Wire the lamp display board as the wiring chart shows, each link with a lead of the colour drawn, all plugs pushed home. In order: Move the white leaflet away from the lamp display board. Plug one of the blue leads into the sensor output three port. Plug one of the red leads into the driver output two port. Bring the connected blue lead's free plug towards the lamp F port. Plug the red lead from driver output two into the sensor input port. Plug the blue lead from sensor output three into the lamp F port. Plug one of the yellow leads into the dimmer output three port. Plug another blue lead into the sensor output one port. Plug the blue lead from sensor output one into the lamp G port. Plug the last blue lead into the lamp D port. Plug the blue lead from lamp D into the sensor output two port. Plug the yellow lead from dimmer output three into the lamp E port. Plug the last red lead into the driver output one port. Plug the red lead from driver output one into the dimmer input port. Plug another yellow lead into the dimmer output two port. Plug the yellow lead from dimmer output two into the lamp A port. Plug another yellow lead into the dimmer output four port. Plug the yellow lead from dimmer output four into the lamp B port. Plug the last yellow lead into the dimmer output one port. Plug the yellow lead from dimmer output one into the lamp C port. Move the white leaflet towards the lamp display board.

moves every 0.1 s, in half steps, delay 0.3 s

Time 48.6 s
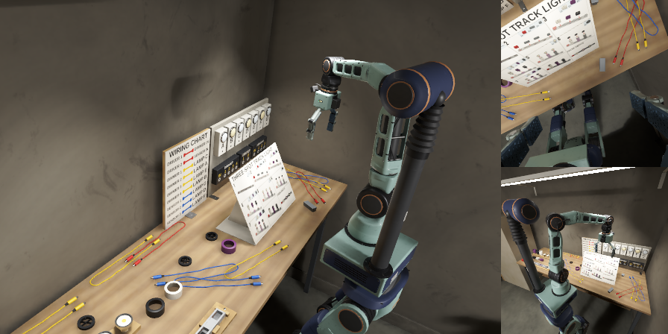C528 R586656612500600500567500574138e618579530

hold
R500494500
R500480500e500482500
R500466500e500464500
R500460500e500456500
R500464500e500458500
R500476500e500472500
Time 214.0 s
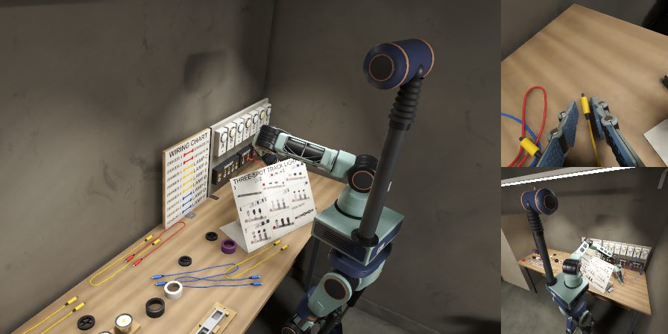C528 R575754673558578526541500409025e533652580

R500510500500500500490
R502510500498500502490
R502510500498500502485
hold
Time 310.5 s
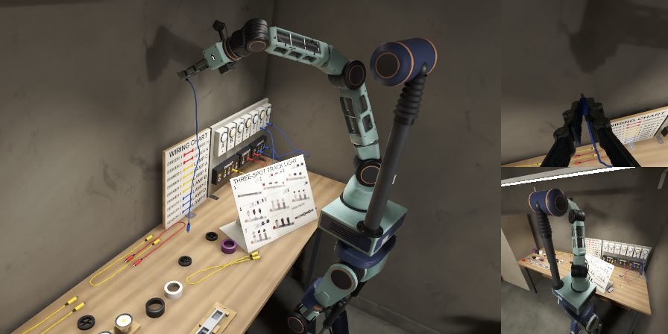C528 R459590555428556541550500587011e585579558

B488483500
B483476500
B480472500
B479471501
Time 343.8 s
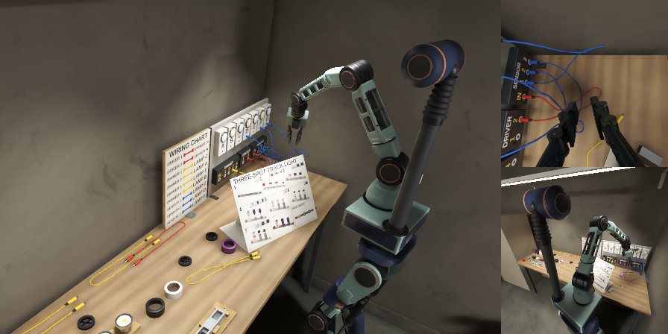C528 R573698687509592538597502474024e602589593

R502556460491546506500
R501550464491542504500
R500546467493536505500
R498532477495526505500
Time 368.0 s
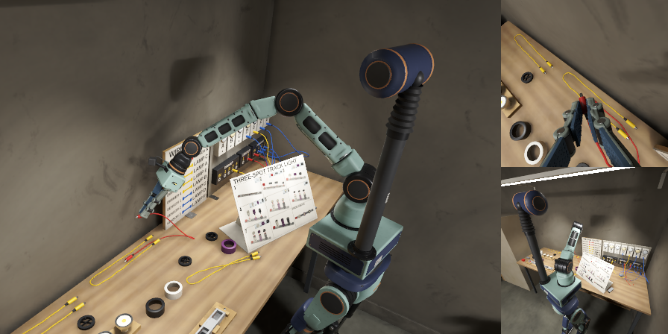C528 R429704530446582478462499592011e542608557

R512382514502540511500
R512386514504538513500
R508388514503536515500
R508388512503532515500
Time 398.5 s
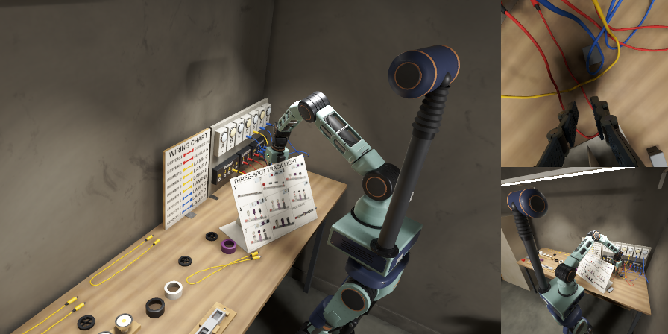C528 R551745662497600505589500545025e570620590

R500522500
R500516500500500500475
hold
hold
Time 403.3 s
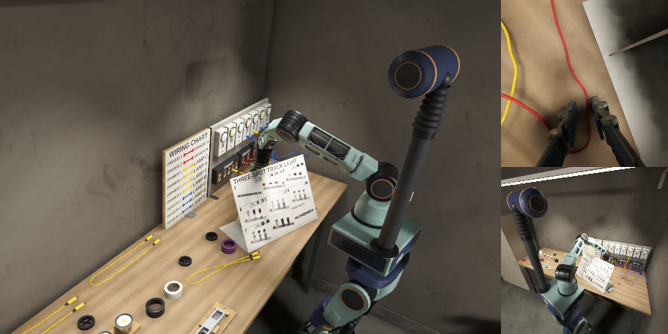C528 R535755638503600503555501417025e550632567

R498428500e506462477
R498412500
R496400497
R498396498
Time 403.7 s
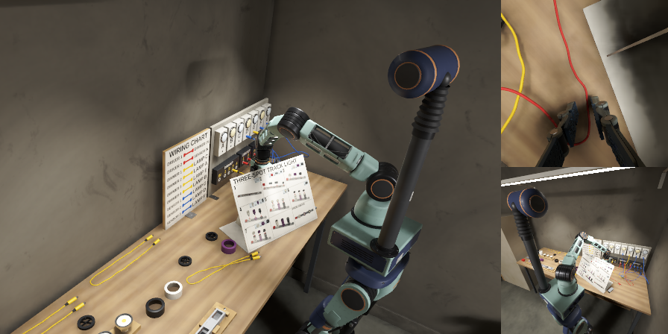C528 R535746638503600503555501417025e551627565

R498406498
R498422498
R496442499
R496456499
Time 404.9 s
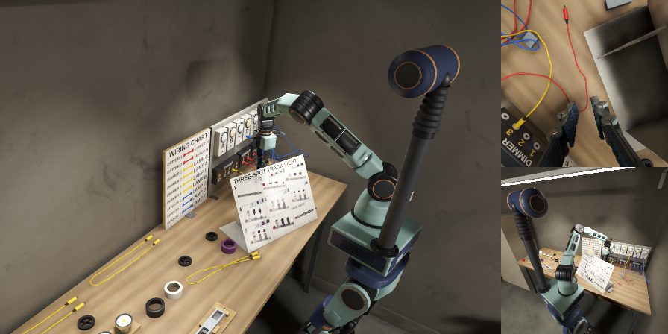C528 R534714637504600503555500417025e557611558

R530410483500504498500
R530404481503506494500
R530412483504506491500
R525428486505504487500
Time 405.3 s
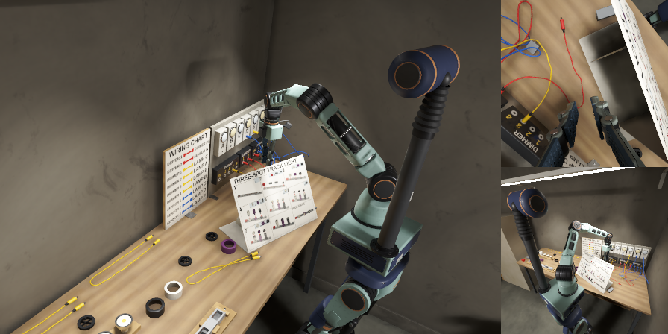C528 R539699634502600502553501415025e562603554

R518446491505502487500
R511460494506502489500e498498479
R507480497e494504487
hold
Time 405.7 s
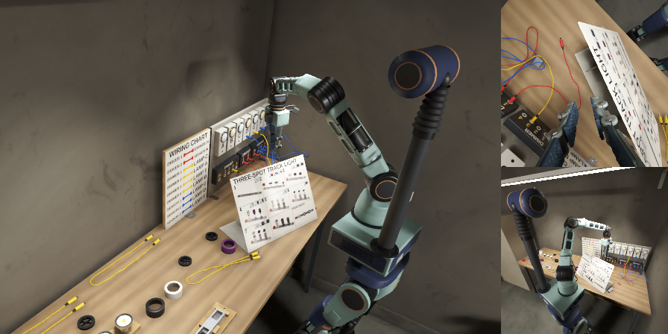C528 R546680630510599506550501413025e569594545

hold
hold
B501500500
B510502500
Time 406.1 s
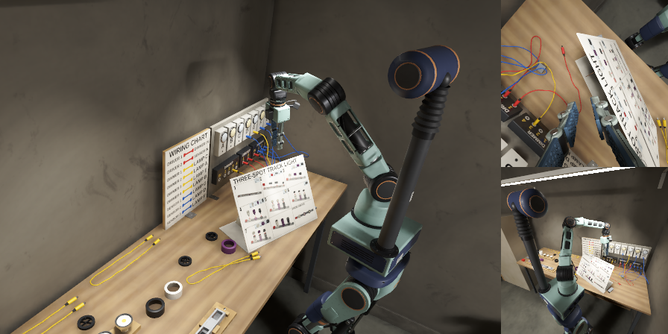C528 R547678630512599508550501413025e569594543

B524504500
B536505499
B537505499
B528504499
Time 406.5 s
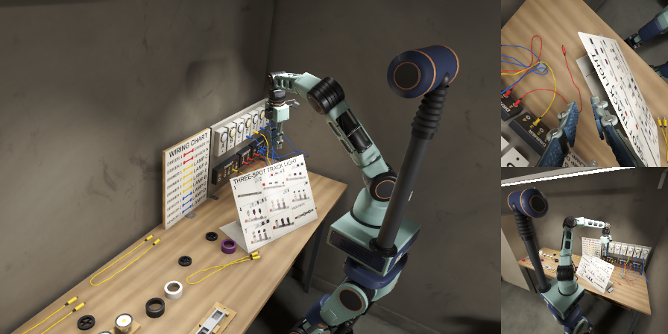C528 R545677631512599508550501413025e567594544

hold
hold
hold
hold
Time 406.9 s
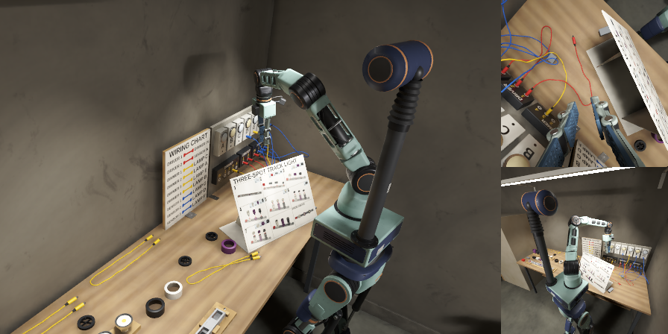C528 R532678640513599507549500413025e555594552

hold
hold
R504502501
R516516511503500494500
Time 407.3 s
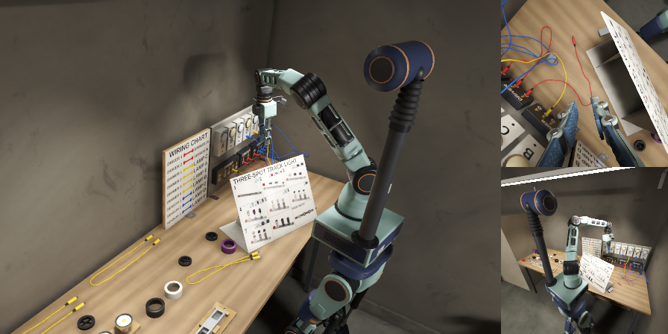C528 R534678639512599508549501413025e555594552

R533534520507502487500
R549552530510504481500
R560564540512504478500
R569570546513502476500
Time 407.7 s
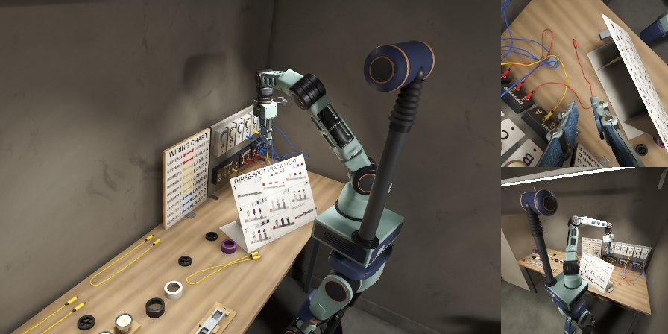C528 R536680641515598509549501413025e555595552

R575576547515502474500
R578578548515504472500
R577578547515504472500
R575580547515502472500
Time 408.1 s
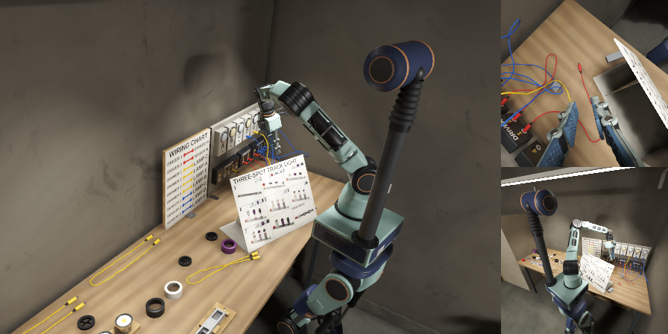C528 R552697651534592518547500412025e545606555

R567582543515502474500e455594520
R549584532512502482500e464588520
R529590518506502489500e474576519
R513586507e484560519
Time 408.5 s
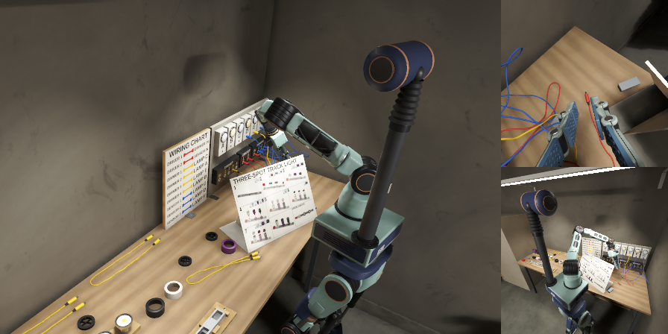C528 R566712659551583525545499411025e537619559

R504582503
R500564500
R500548500
R498524500
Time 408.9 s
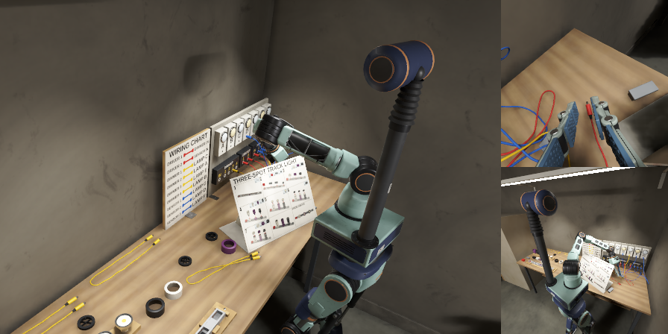C528 R572730663557578527543499410025e531636564

hold
hold
hold
R506522503500506500500
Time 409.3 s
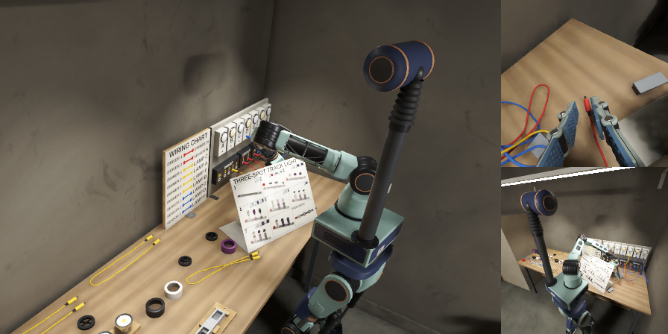C528 R572739663557578527543500410025e530643567

R513544509500512500500
R516556511500512500500
R515556509500510500500
R509544504
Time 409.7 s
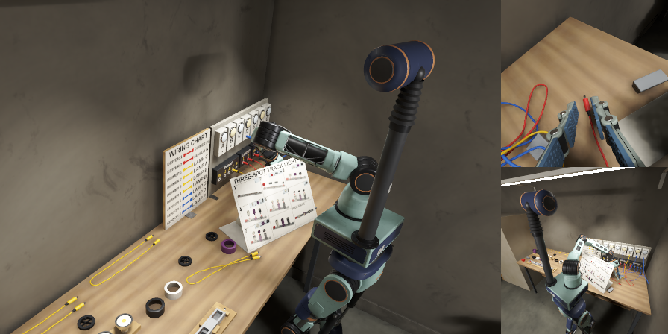C528 R572742663557578525541500409025e530644567

R506532503
R502522500
R502516500
hold
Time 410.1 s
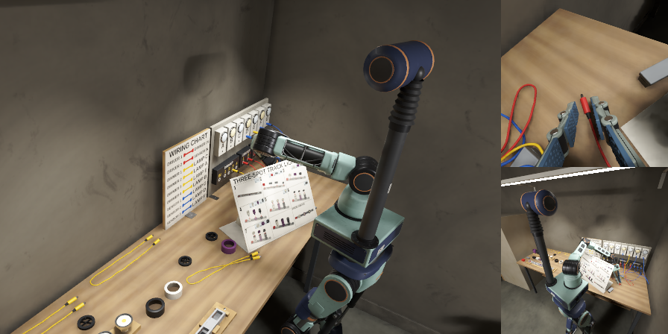C528 R575753665559578522535500406025e531654574

hold
R500508498500502502490
R500508498500502502490
R500508500500500500490
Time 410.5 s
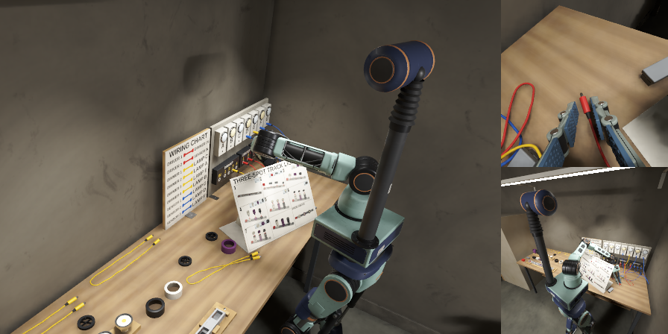C528 R575754665559577522535500406025e531655574

R500508500498500500490
R500508500498500500492
R500508500500500502492
R500508500500500502493
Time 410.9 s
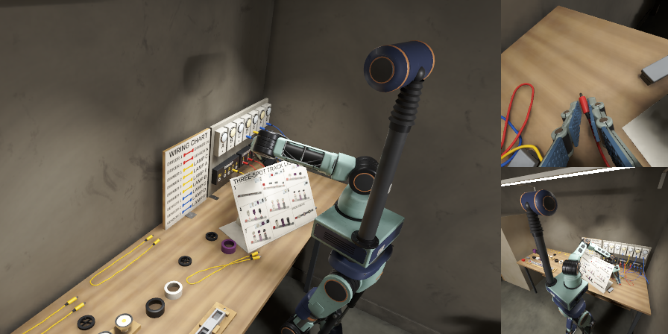C528 R575755665559577522535500406015e531655574

hold
R500508500500498500488
hold
hold
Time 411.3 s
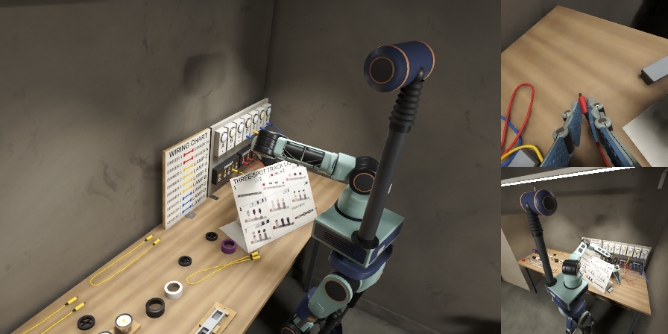C528 R575755665559578522535500406012e531655575

hold
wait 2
R500480500
R500450500
R500420500
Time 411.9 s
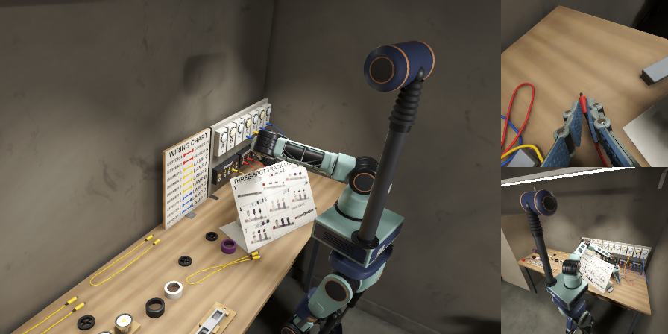C528 R575755665559577523535501406011e531655574

R500410500
R498408500
R500408500e505454483
R498398500
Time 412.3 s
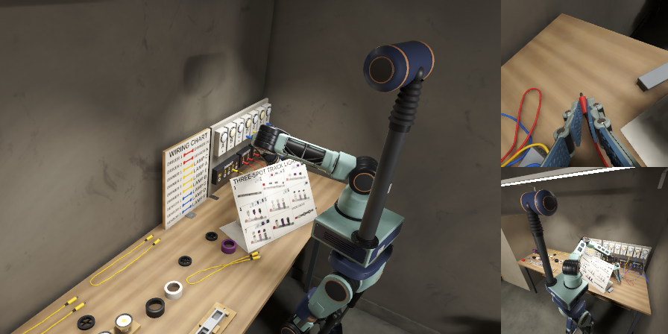C528 R575745665558578523536501407011e531647572

R494394499500494500500
R474404497502476500500
R458422494502460500500
R449438492504452503500
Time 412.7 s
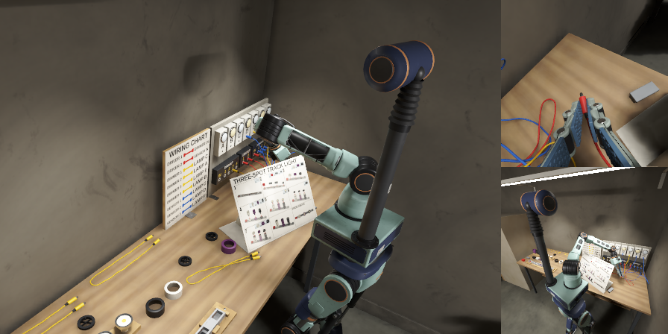C528 R575724665558578523536501407011e533635568

R447444492505448505500
R447448490506448503500
R447452490504450503500
R445458491503450505500
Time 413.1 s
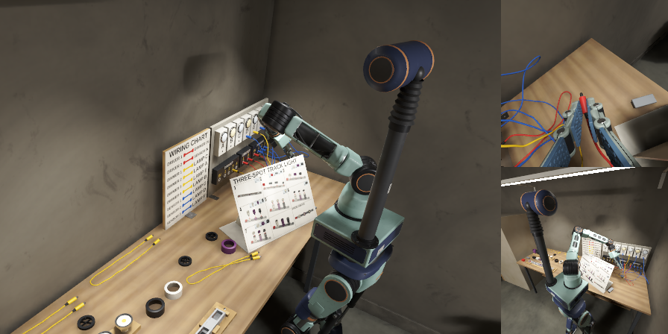C528 R567706664549579538558503419011e537619555

R447466492503450505500
R447478490503450507500
R445486490501448506500
R447494490499448506500
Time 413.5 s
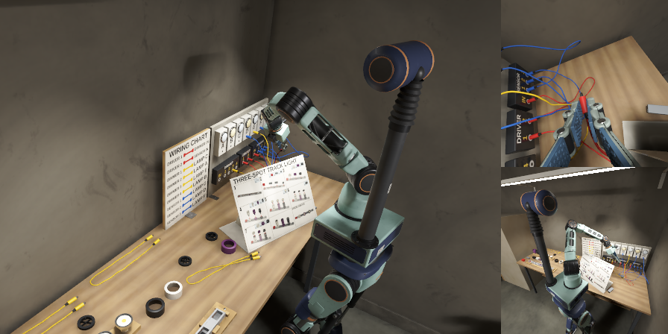C528 R554695662525578558587508451011e550599543

R447500490499448506500
R447502490499450508500
R447502488499450508500
R457504490499458506500
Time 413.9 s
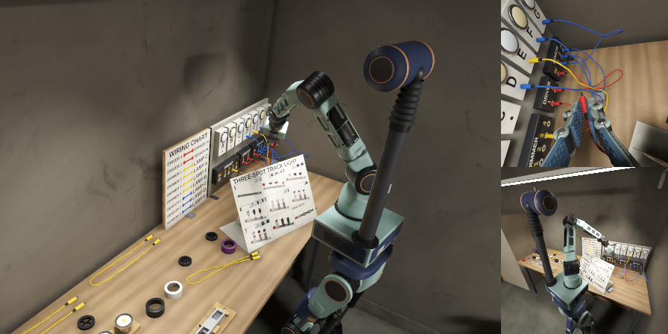C528 R544692660502578563598511483011e561589545

R465506493499466506500
R471512492497472506500
R473514493497474504500
R473516493497474504500
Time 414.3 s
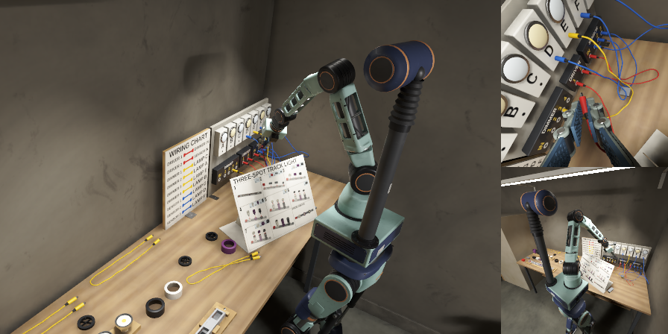C528 R532693657475577558596516521011e580580561

R471520492497472504500
R473522493497474504500
R471524492497472506500
R465534489495466505500
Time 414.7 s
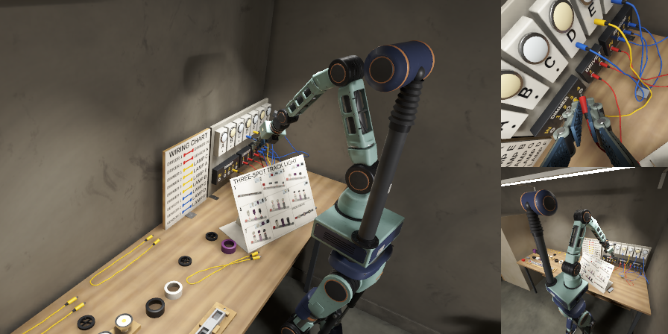C528 R526697656462577551590518540011e590579573

R459540490495460505500
R453548489495456505500
R450550486495452507500
R452548487497456507500
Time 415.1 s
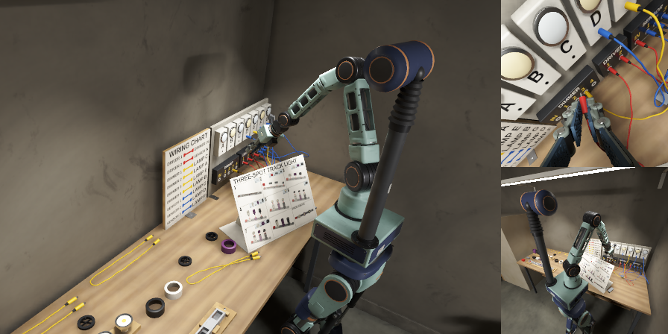C528 R521702655452577542580520556011e598583586

R460544484497464507500
R468544476497478504500
R479538474
R488526477500498500500
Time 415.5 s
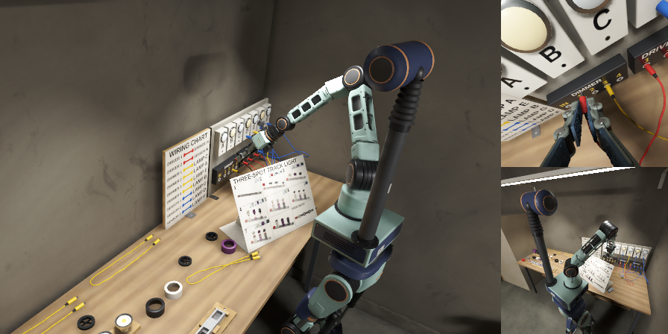C528 R510711653439576521557524578011e611599609

hold
hold
hold
hold
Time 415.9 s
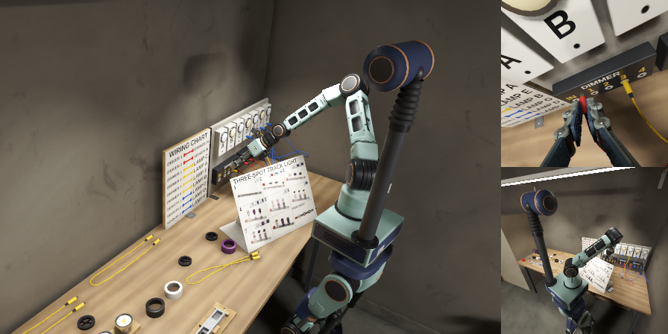C528 R505719647435575514548526584011e610607616

R494518489
R488538477498502498500
R484550468
R482550468500502498500
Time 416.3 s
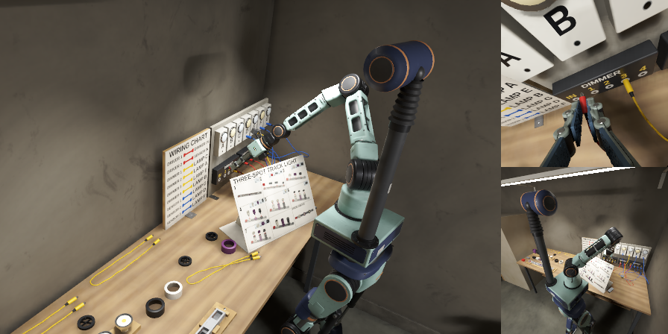C528 R505719647436575514548526584011e610607616

R484542475
R485530485500502500500
R482518497
R483508505
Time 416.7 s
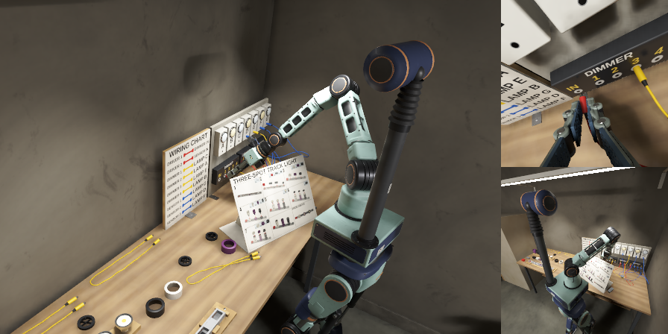C528 R502729642436576514549526583011e600609616

R489504504
hold
hold
hold
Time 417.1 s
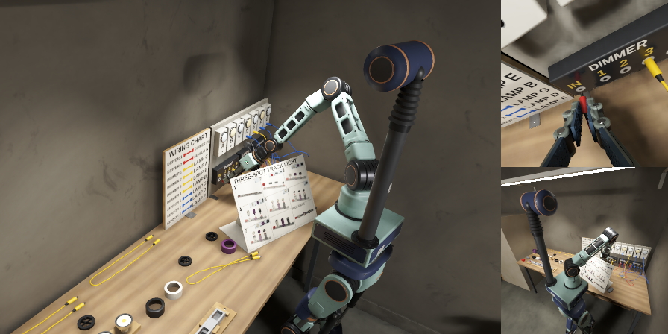C528 R498734640436576515550526583011e594611616

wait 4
R500500502
R497500504
R493498505
R493498505
R493500503
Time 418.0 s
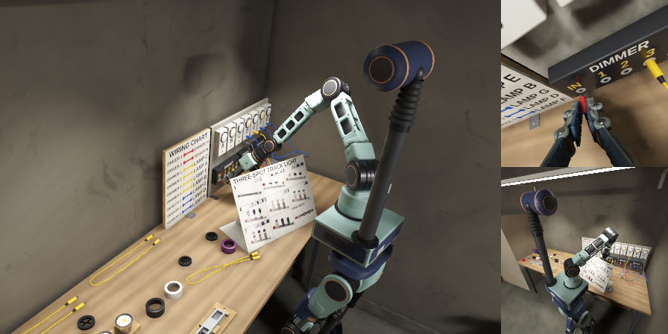C528 R498734641436576515550526583011e594611616

R491500506500502498500
R491500506
R490502508
R500502502
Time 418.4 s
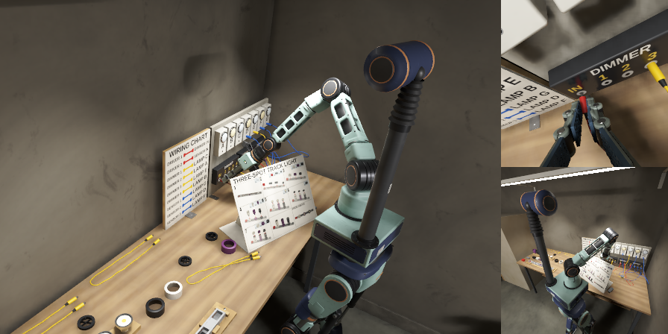C528 R496734641437576514550526583011e593612616

hold
hold
hold
hold
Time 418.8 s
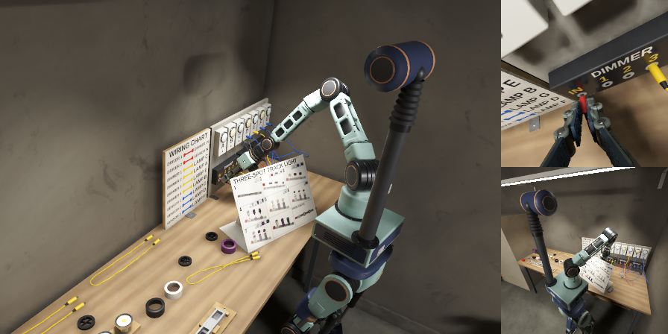C528 R496734641437576515550526582011e592612616

hold
R497500504
R493500507
R486498510
R481498513
R479498514
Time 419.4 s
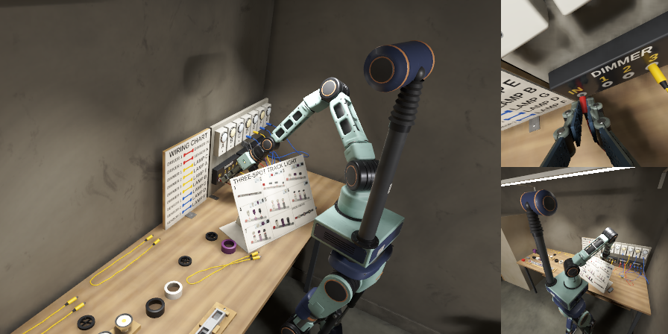C528 R496733641437577515550526582011e592612616

R479498516
R484498511
hold
hold
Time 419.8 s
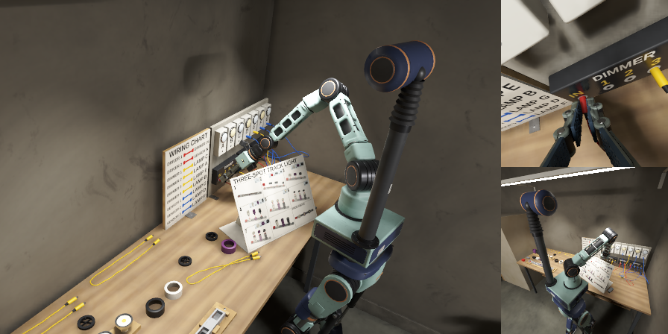C528 R495733642438578513550526582011e592613616

R493500507
R500500502501502504514
R500500500
R500502498
hold
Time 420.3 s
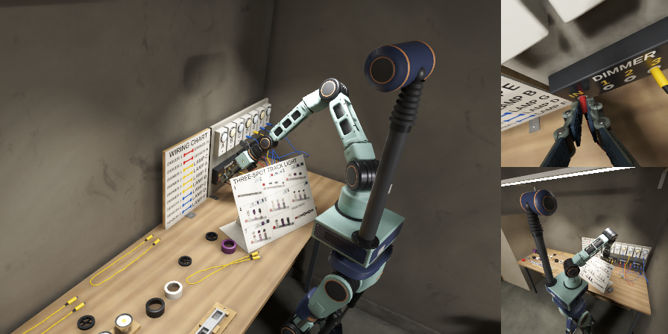C528 R495734642438577514550526582011e592613617

R502498498
R515482497
R527464495
R534452492
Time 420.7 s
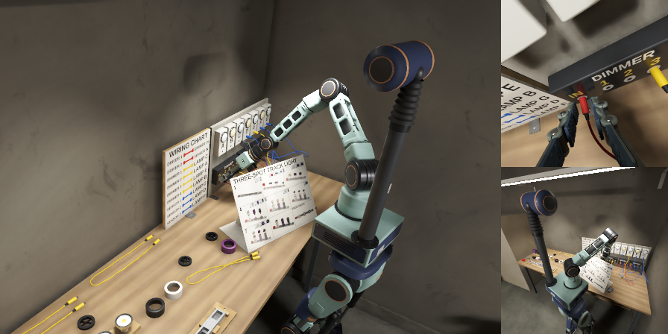C528 R495734642437576514551526582025e592613617

R534450492500502500500
R526440493500502498500
R520426494500504498500
R513410494499506496500
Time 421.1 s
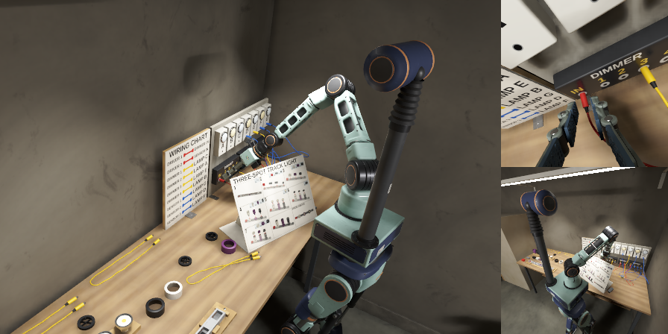C528 R500727641437576515551526582025e598607614

R509396494499506494500
R509390494499508494500
R512388492497510493500
R521408486496518487500
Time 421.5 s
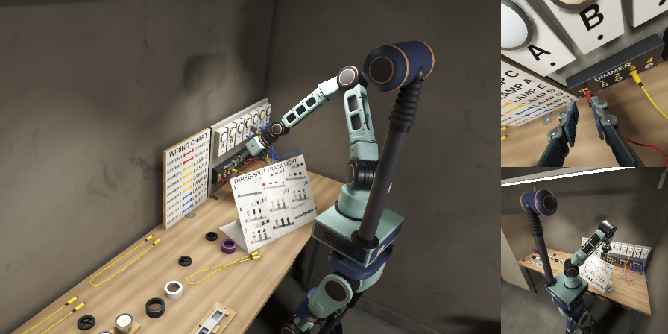C528 R505711640439577517554525580025e605595605

R532432480494528480500
R538464471492534478500
R544488470490538476500
R546500472488540475500
